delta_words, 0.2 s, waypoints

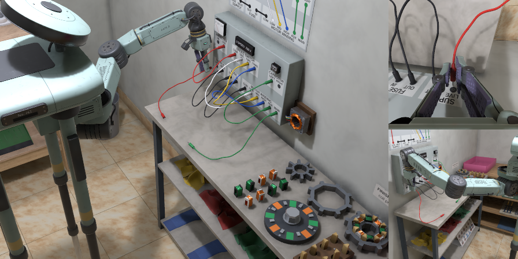R 59 1053 1754, 21 97 -11, -52 20 83, 10. Base. Camera 1223, 1 62 78, 100 -1 0

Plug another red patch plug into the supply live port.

R right 14 down 2 away 10 close 10 B499500500
